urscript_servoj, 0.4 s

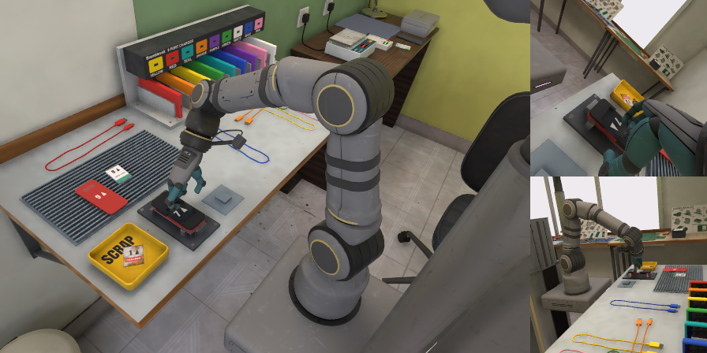R joints 17 8 9 114 37 72 -112, 380 54 38, -9 0 -100, 1 100 0, 31, tips 12 9 92, 13 69 92, 5 37 62. Torso joints 445. Base. Camera 10 416 586, 35 -65 -67, -82 -56 11
servoj([0.3034, 0.1464, 0.1639, 1.9867, 0.6388, 1.2617, -1.9543])
rq_move(157)
set_thumb([0.012, 0.009, 0.092])
set_index([0.013, 0.069, 0.092])
set_middle([0.005, 0.037, 0.062])
set_torso([0.445])
set_base([0.000, 0.000, 0.0000])

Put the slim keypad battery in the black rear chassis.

servoj([0.2611, 0.3305, 0.1745, 1.7303, 0.6122, 1.2737, -1.8415])
rq_move(177)
set_thumb([0.013, 0.014, 0.091])
set_index([0.014, 0.065, 0.091])
set_middle([0.005, 0.037, 0.061])
set_base([0.000, 0.000, -0.0001])
